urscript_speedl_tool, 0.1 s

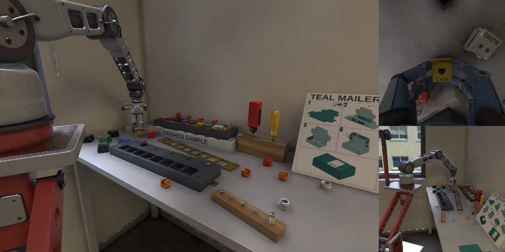R -297 283 1041, 0 100 0, -21 0 98, 32, tips 18 -24 145, 18 24 145, -18 25 145, -18 -24 145. Camera 324, 0 25 97, 100 1 0

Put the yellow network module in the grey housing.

speedl(in_tool([-0.038, -0.120, -0.098, -0.07, 0.04, 0.62]), a=5)
rq_move(219)
set_thumb([0.000, -0.009, 0.009])
set_index([0.000, 0.011, 0.010])
set_middle([0.000, 0.001, 0.010])
set_ring([0.000, -0.009, 0.010])
